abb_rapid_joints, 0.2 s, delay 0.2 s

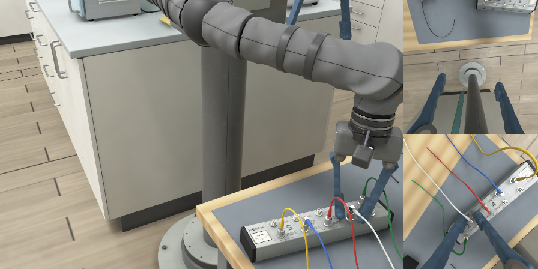R joints 85 8 -91 39 -128 101 42, 723 -135 55, 6 -6 -100, -67 -74 0, 20. L joints 113 19 -92 106 -102 109 -142, 416 2 262, 0 0 -100, -24 -97 0, 124. Camera 1103 -607 546, -77 37 -52, 43 90 -1
T_ROB_R: MoveAbsJ [85.1,8.2,-90.9,38.7,-127.6,100.9,41.8], vmax, fine, tool0;
T_ROB_R: g_MoveTo 20.4;
T_ROB_L: MoveAbsJ [113.0,19.3,-91.8,106.4,-102.4,108.8,-142.1], vmax, fine, tool0;
T_ROB_L: g_MoveTo 124.0;

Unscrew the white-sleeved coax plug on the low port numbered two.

T_ROB_R: MoveAbsJ [85.1,7.8,-90.7,37.9,-128.1,101.5,47.7], vmax, fine, tool0;
T_ROB_R: g_MoveTo 0.4;
